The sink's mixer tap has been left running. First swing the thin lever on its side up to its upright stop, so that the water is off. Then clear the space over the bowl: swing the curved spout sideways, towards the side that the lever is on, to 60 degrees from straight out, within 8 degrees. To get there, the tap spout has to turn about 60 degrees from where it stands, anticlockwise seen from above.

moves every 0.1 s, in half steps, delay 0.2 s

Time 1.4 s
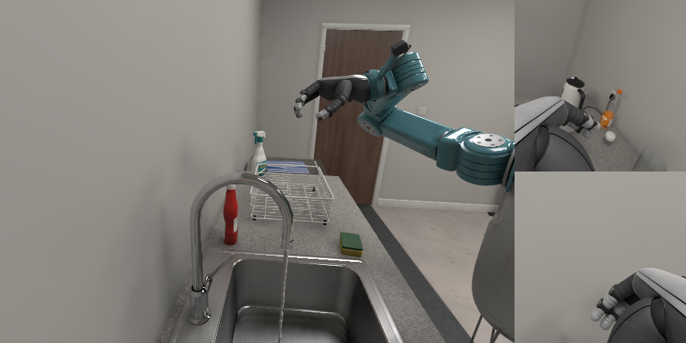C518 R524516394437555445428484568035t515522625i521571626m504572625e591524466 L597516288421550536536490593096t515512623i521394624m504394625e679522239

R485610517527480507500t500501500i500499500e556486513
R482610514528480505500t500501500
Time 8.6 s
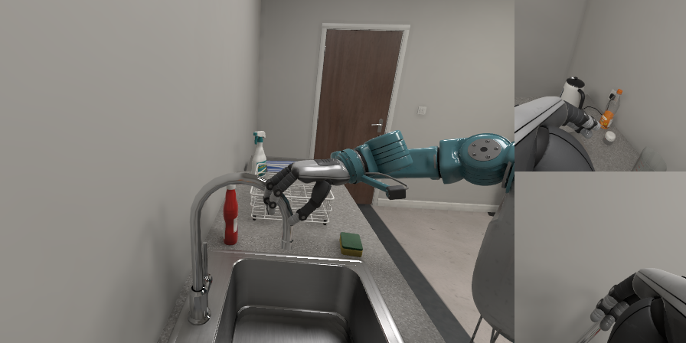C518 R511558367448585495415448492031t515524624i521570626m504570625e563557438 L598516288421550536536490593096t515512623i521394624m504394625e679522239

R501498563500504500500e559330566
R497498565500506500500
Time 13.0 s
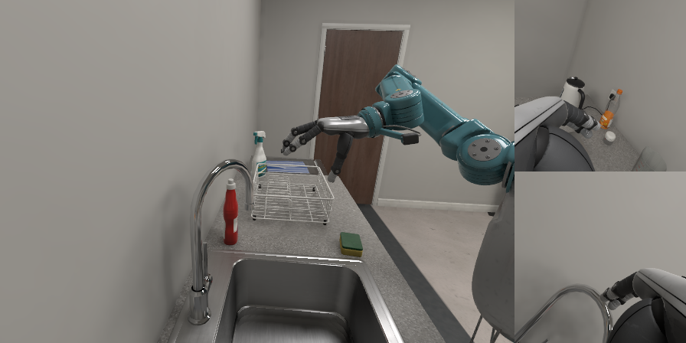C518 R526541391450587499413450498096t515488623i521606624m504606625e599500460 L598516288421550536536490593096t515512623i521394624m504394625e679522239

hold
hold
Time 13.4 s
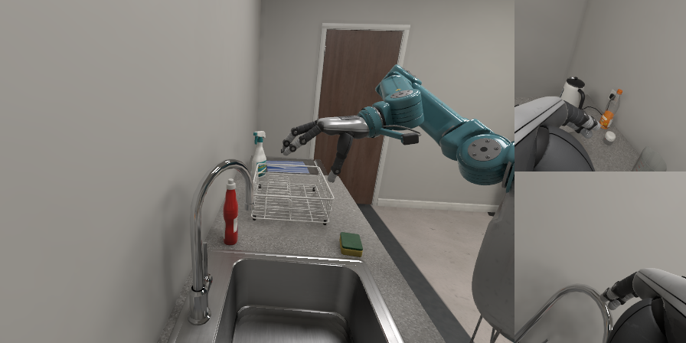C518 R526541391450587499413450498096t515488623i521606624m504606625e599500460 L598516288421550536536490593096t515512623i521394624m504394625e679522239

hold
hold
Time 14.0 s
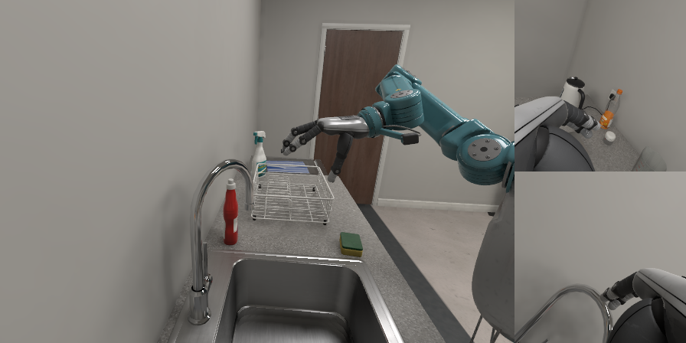C518 R526541391450587499413450498096t515488623i521606624m504606625e599500460 L598516288421550536536490593096t515512623i521394624m504394625e679522239

hold
hold
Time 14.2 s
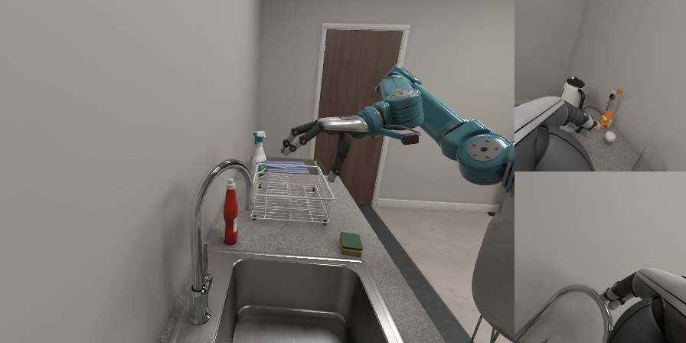C518 R526541391450587499413450498096t515488623i521606624m504606625e599500460 L598516288421550536536490593096t515512623i521394624m504394625e679522239

hold
hold
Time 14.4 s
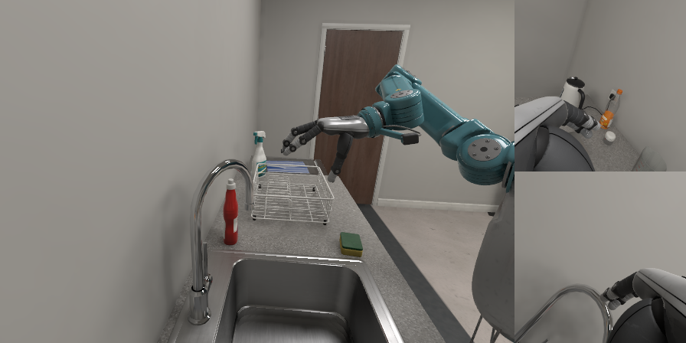C518 R526541391450587499413450498096t515488623i521606624m504606625e599500460 L598516288421550536536490593096t515512623i521394624m504394625e679522239

hold
hold
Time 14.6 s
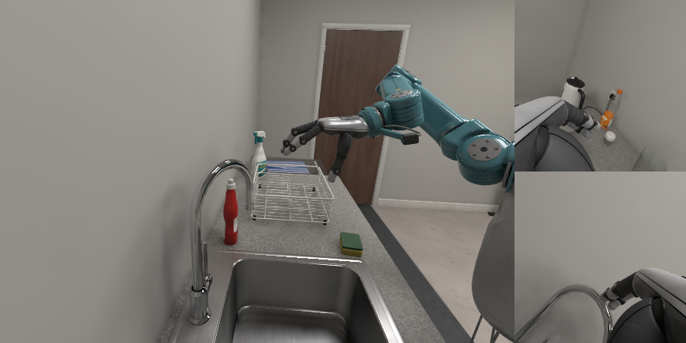C518 R526541391450587499413450498096t515488623i521606624m504606625e599500460 L598516288421550536536490593096t515512623i521394624m504394625e679522239

hold
hold
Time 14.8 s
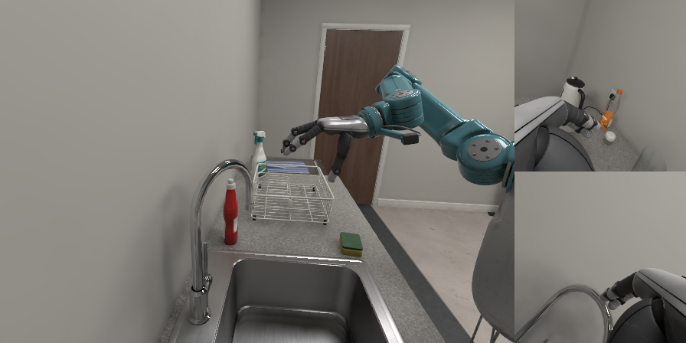C518 R526541391450587499413450498096t515488623i521606624m504606625e599500460 L598516288421550536536490593096t515512623i521394624m504394625e679522239

hold
hold
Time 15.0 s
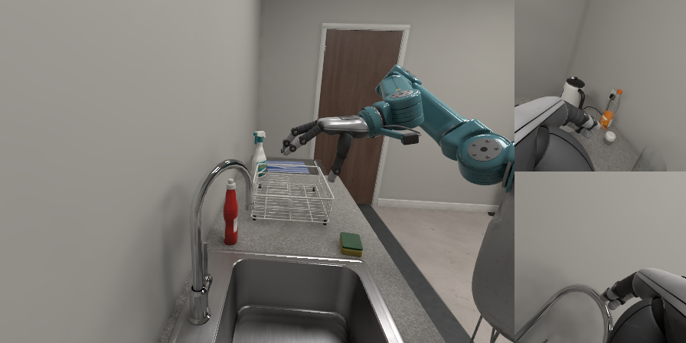C518 R526541391450587499413450498096t515488623i521606624m504606625e599500460 L598516288421550536536490593096t515512623i521394624m504394625e679522239

hold
hold
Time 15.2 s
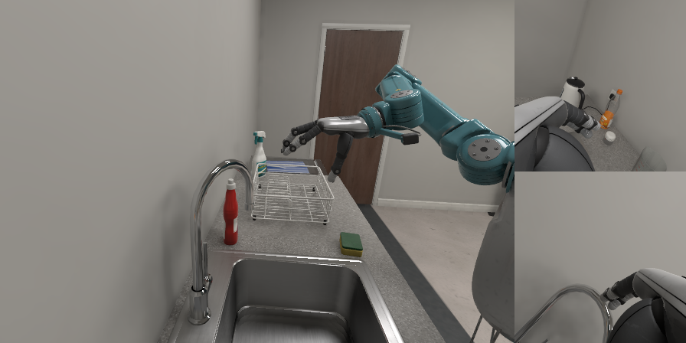C518 R526541391450587499413450498096t515488623i521606624m504606625e599500460 L598516288421550536536490593096t515512623i521394624m504394625e679522239

hold
hold
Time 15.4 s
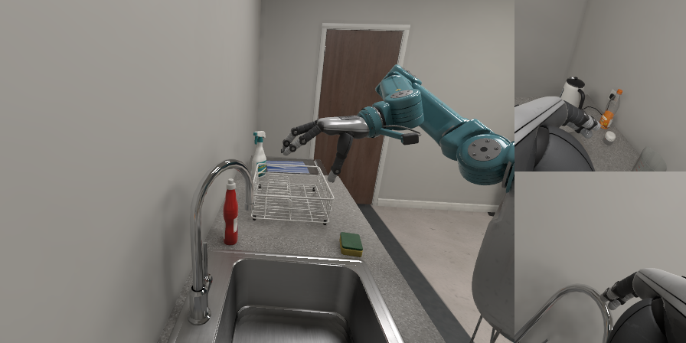C518 R526541391450587499413450498096t515488623i521606624m504606625e599500460 L598516288421550536536490593096t515512623i521394624m504394625e679522239

hold
hold
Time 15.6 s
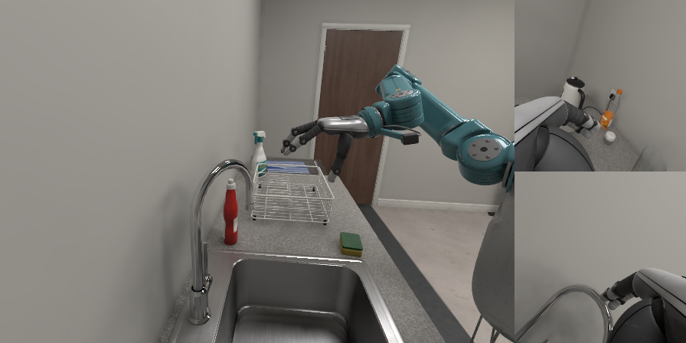C518 R526541391450587499413450498096t515488623i521606624m504606625e599500460 L598516288421550536536490593096t515512623i521394624m504394625e679522239

done
